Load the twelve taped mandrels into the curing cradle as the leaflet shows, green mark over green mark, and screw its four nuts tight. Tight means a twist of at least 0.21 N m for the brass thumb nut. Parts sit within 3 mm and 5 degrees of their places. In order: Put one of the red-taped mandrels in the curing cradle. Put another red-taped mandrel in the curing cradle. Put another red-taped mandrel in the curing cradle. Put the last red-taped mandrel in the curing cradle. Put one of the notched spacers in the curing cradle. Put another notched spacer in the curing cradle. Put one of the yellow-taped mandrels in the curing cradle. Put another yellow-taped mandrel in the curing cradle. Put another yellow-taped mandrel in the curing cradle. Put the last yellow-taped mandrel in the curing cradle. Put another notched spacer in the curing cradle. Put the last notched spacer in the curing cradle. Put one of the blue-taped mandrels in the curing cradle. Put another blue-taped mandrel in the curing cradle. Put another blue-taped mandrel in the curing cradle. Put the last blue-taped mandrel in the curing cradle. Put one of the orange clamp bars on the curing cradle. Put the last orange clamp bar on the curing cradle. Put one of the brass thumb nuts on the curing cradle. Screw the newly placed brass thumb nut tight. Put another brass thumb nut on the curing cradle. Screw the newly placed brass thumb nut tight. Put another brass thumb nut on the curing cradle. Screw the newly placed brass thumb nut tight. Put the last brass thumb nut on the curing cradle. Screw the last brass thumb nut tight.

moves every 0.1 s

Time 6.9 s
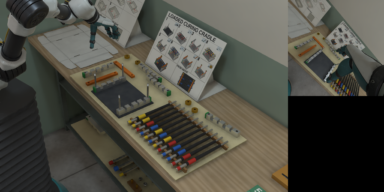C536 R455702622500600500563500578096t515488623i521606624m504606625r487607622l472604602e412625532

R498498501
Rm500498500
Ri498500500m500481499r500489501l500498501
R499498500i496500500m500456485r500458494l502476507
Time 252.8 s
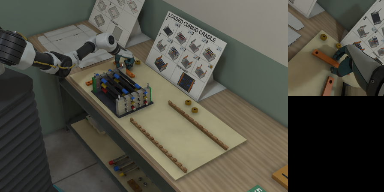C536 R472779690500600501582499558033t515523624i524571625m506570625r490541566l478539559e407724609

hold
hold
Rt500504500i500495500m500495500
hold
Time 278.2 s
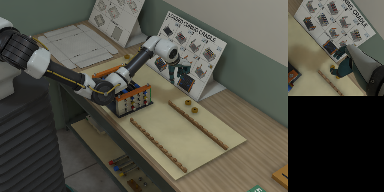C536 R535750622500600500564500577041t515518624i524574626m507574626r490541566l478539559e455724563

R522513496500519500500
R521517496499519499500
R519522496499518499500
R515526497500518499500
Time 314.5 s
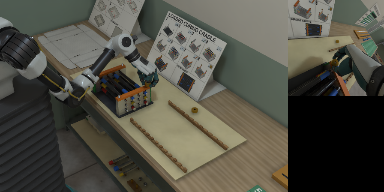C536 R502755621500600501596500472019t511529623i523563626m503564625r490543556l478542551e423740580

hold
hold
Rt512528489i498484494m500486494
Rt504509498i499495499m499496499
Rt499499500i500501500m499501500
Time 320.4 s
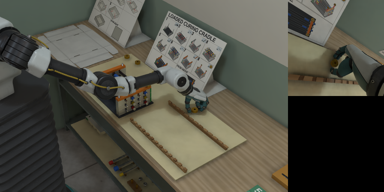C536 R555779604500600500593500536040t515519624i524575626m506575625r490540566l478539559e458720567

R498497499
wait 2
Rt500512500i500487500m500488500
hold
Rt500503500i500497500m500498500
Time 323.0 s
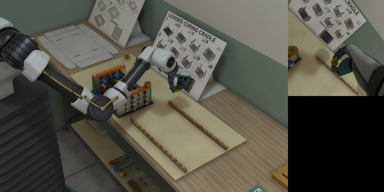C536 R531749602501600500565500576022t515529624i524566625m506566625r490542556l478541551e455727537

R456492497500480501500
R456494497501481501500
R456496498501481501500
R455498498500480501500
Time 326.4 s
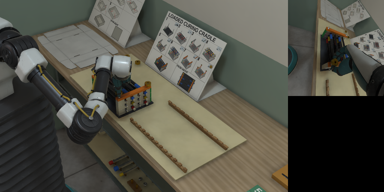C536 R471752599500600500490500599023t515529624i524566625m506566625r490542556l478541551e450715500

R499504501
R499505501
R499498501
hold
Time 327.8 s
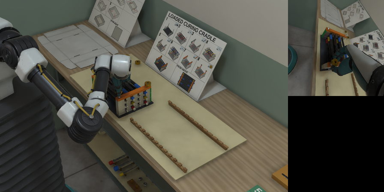C536 R471750599500600500490500599022t514528624i524566625m506566625r490542556l478541551e450713500

hold
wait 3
R499499501
R499501500
R499502500499501501500
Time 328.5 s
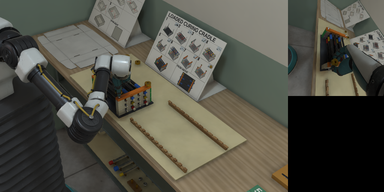C536 R471751598500600500490500599022t514528624i524566625m506566625r490542556l478541551e450713500

R499503500
R499504501500500500500
R499505501
R499505501
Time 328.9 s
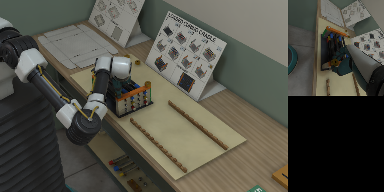C536 R471753598500600500490500600022t514528624i524566625m506566625r490542556l478541551e449716500

R499505501
R499503501
Rt503513497i500495499r500501500
hold
hold
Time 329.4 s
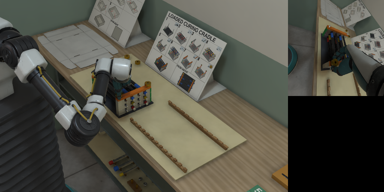C536 R471754598500600500490500600022t515528624i524565625m506565624r490543556l478541551e448718501

R499498501500508500500
R499497501500517500500
R498498501500528500500
R498498502500535500500
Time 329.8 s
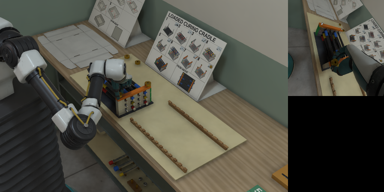C536 R471754598500600500518500598022t515528624i524565625m506566624r490543556l478541551e444721500

R498498502500538500500
R499498502499537499500
R499498502499532499500
R499498502499519500500
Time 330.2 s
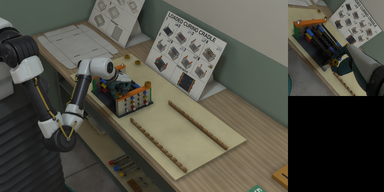C536 R471754598500600501562500579022t514528624i524565625m506566625r490543556l478541551e423744518

R499498501
hold
hold
hold
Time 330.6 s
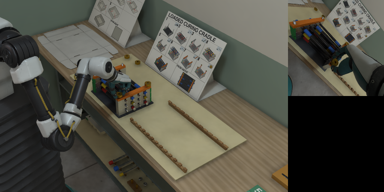C536 R471754598499600500563500577022t515528624i524565625m506566625r490543556l478541551e420746521

hold
hold
R499497501
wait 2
Rt501510497i499496499m500496498
Rt500503500i500499500m500499500
Rt500499500i500501500m500501500
Rt500497500i500504500m500503500
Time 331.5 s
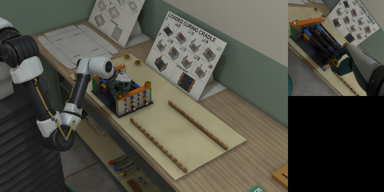C536 R471754598500600500563500577024t515527625i525566625m506567625r490543556l478541551e420746522

Rt500494500i500506500m500505500
Rt500494500m500506500r500498504l500499504
Rt500496500i499503500m500503501r500499504l500499503
Rr500498507l500498506
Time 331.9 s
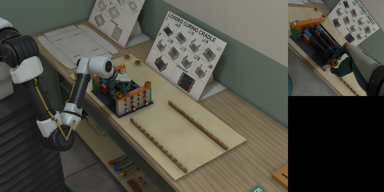C536 R471754598500600500563500577036t515521625i524572625m506573625r490541559l478540554e420746522

R502499501
R512498500500499500500r500499505l501499504
R518497501500497500500r500500502
R504498509500497500500r500500502
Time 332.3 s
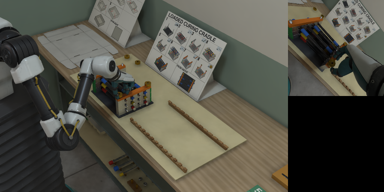C536 R475753598500600500562501579036t515521625i524572625m506572626r490540565l479539559e427742517

R483499519500497500500t500501500l500500501
R468498522500497500500
R464497515500496500500t506506500
R473498501500497499500
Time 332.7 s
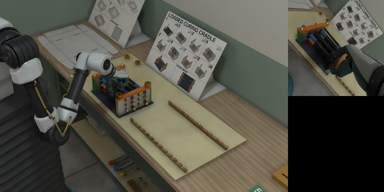C536 R466753604500600500558500581037t514521625i524572625m506572626r490540566l478539560e411752537

R490500486500497500500t501501500
R505500478500497500500
R513499478500497500500
R515499485500498500500
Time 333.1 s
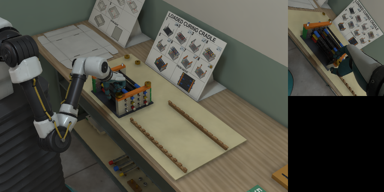C536 R466753598500600500554500584038t515522625i524572625m508578627r490540566l478539560e420745517

R517500488499499500500m499494498
R517500488499499501500m498489498
R519500489500499501500m499490498
R524500494500498501500i498491499m500496499
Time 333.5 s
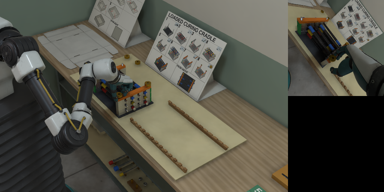C536 R474753593500600500552501585038t515522625i525579626m506571625r490540566l478539560e439722497

R523499502500497500500i498490499m500501500
R511498513i500497500
R497499520500498500500i500501500
R486499523500497500500m500501500
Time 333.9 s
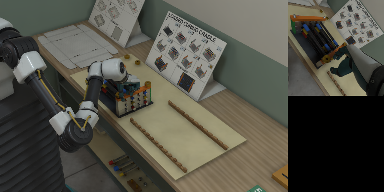C536 R479753596499600500549501587034t515522625i523570625m506571625r490540566l478539560e439728504

R476499522500497499500
R467499520500497499500
R462498513500497500500
R465498505500496500500t507507499
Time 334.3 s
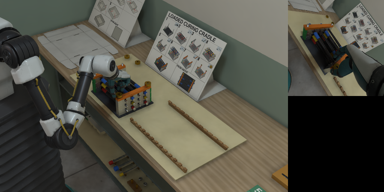C536 R467753603500600500545500589038t514519625i523572625m506572625r490540566l478539560e421747525

R481499493t502503499
R498500485500497500500t500501500
R509500481500497500500t499499500
R513499484
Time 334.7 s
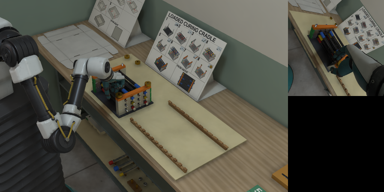C536 R465754598500600500541500591035t515522624i523572625m506572625r490540566l478539560e425740511

R515499490500498501500
R519500492
R520500491m498490498
R520500491499499500500m499488498
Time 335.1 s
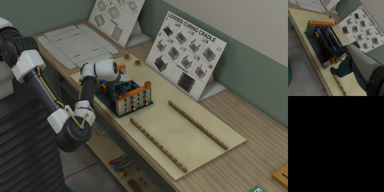C536 R471753595500600500539500592042t515521624i525579626m506576626r490540566l478539560e443716495

R523500496500498500500i498492499m500491498
R525500504500498500500i498489499m500499500
R514499513500497499500i500494500m500503501
R497499520500497500500i501500500
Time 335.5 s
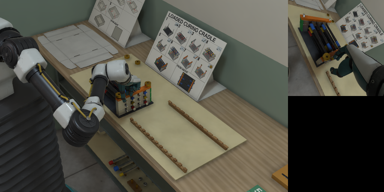C536 R480754595499600500535501594034t515521624i523570625m506570625r490540566l478539560e447715497

R482498522500497500500
R468498521500497500500i500502500
R459499515500496499500
R459499505500496500500t505504500
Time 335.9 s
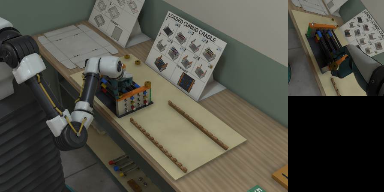C536 R469754602499600500531500595041t512516624i524572625m506572625r490540566l478539560e431739515

R471498495500497500500
R490499489500497500500t501502500
R505500486
R512500485500498500500
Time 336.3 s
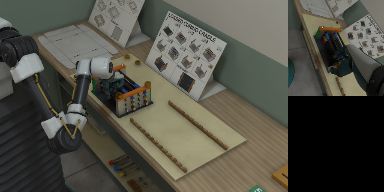C536 R463753598500600500527500596035t515522624i524572625m506572625r490540566l478539560e432733505

R515499489500498500500
R519499493500498500500
R524500495499499500500
R526501494499499500500m498489497
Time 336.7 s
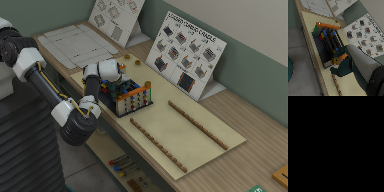C536 R470753595500600500523500597042t515522624i525576626m507580627r490540566l478539560e449707493

R525501496m499488497
R521500501500499500500i498491499m500495499
R516499507500498500500i498491499m500501500
R511498511500497500500i500498500m501503501
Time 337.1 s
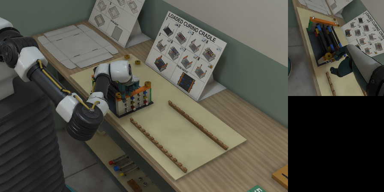C536 R480754594499600500521500598034t515521624i523571625m506570625r490540566l478539560e451706495

R497499517500497500500i500501500
R482499521500497499500
R465499519500496499500
R456498511500496500500
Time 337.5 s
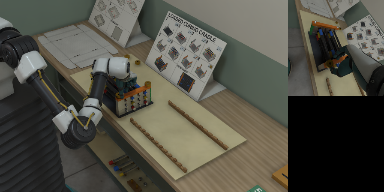C536 R474754601500600500517500599038t511519624i523572625m507572625r490540566l478539560e441729508

R457498500500496500500
R469498491500497500500t506508500
R488500487499497500500t501502500
R504500488
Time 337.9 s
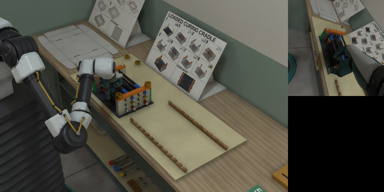C536 R462753599500600500511500599035t516522624i523572625m507572625r490540566l478539560e437728502

R513500489500498500500
R521500491500497501500
R534499495500496501500
R542499499500498499500m498496499
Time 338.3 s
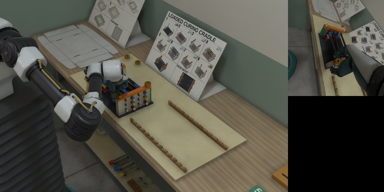C536 R470753595499600500507500600040t515522624i524573625m509581627r490540566l478539560e452701493

R537500505500498499500i500499500m497489498
R525501510500498500500i498492499m499496499
R506499516500497500500m500499500
R488498519500497500500i500499500m500501500
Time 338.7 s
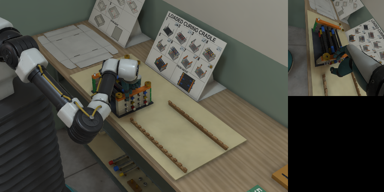C536 R481754598499600500504500600035t515522624i523572625m506571625r490540566l478539560e450716502

R469498516500496500500
R456499509500496499500m500501500
R457499497500497499500
R462499489500497500500t507506500
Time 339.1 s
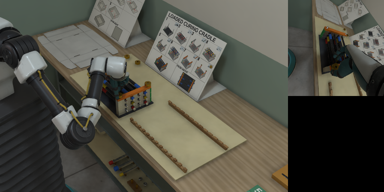C536 R467754601500600500498500600039t513518625i524572625m506572625r490540566l478539560e441728506

R481499486500497500500
R499499488500497501500t501501500i500501500
R511500490500497501500
R517500493
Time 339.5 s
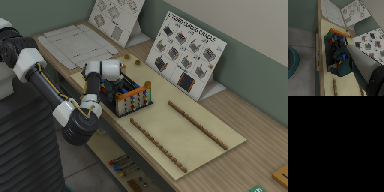C536 R464754595500600500494500600036t516521624i524572625m506572625r490540566l478539560e450706493

R529499498500498500500
R542499504500497500500
R543500511500497500500m498492499
R530501516499496500500i498493500
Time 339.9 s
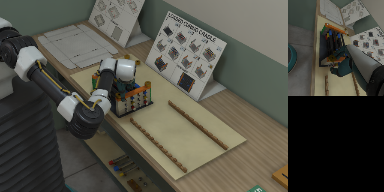C536 R478754596500600500490500600038t516521624i524576625m506573625r490540566l478539560e452709499

R505500519499496500500m500499500
R482498519500496499500i500499500
R462497510500496499500
R453498499500496499500
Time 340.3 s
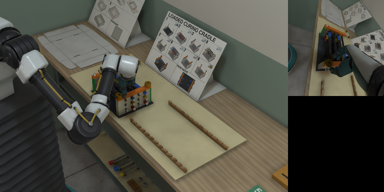C536 R474754602500600500484500599037t513520624i524572625m506572625r490540566l478539560e446726510

R458499488500496500500t502501500
R469498482500497501500t507508500
R492499482500497501500t502503500
R513500486500496501500t500501500
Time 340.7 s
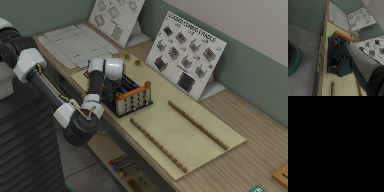C536 R462754595500600500480500598035t516522625i524572625m506572625r490540566l478539560e450709495

R531500495500496500500
R538499505500497500500
R539499512500498500500
R533500517500497500500m498490498
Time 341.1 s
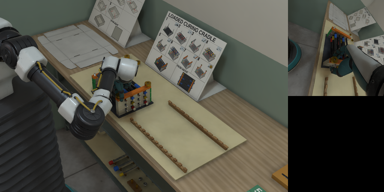C536 R475754596500600500475500597040t515522624i525579626m506575626r490540566l478539560e453711500

R523500519500497500500i498492499
R509499515m500499500
Ri500499500m501501500
Ri500501500
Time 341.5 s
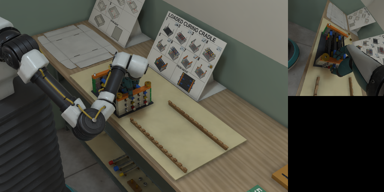C536 R482754601499600500472500596035t515522624i524571625m506571625r490540566l478539560e451724513

Rm500501500
R499499500
hold
R500500500
